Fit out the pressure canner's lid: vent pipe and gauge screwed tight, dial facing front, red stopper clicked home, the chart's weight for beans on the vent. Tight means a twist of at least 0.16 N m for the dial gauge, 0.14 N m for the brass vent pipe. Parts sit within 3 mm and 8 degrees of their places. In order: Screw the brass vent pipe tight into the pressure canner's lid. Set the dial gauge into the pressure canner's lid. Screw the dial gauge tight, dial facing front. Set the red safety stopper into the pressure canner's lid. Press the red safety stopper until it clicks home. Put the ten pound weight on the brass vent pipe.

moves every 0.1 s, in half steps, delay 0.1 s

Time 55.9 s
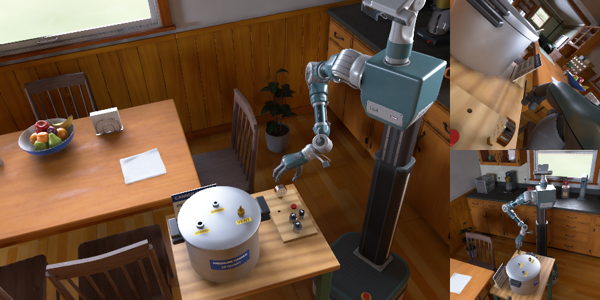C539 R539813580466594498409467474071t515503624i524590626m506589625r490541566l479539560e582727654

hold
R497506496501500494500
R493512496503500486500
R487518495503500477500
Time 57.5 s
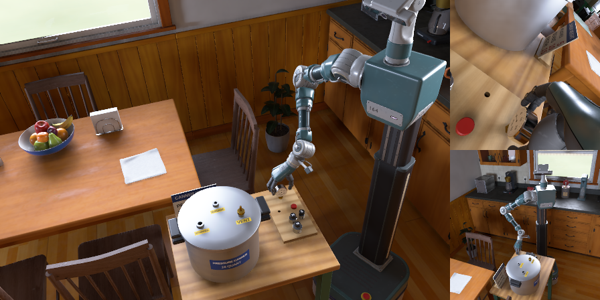C539 R535827579500600502403501474060t515509624i524586626m506583626r490541566l479539560e569729650

Rt500504500i500496500m500495500
Rt500504500i500496500m500500499
Rt500504500i500496500m500501500
Rt500499500i500496500
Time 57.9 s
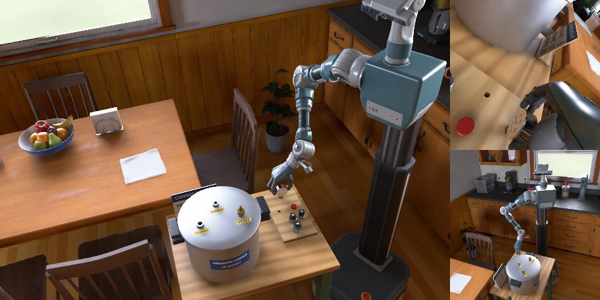C539 R535827579500600502403501474052t515514624i524581626m506581625r490541566l479539560e569729650

Ri500495500
R501496498t500505500i500498500m500497500
R501482498t501518497i499493498m500492498r500500498l500501498
R501466498501500503500t502529494i499487498m500487497r500500497l500500497
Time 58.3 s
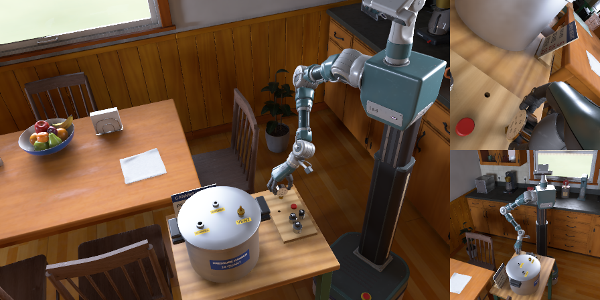C539 R535827579500600502403501474050t515515624i524578626m506580626r490541566l479539560e569728650

R500454496501500512500t502530492i499484497m500485496l501500497
R497444492498500521500t502530492i499482497m500483496r500500497l501500497e507484513
R488438480495500531500t502530492r500500497e516496508
R477436470494500537500t502531492l500500498e523508503
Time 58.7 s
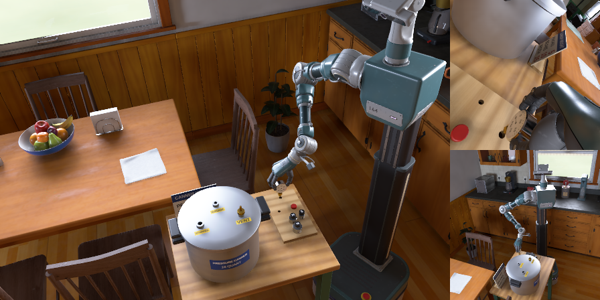C539 R534817578490599501404490474045t515517624i524577625m507578625r490540562l479539556e570725652

R470432462490500540500r500500497l500500498e523514499
R466426457489500539500t502531490m499477493l500501498e514512498
R461420455487498534500t502530491i499495499m500475492r500501497l500501498
R458414451486498531500
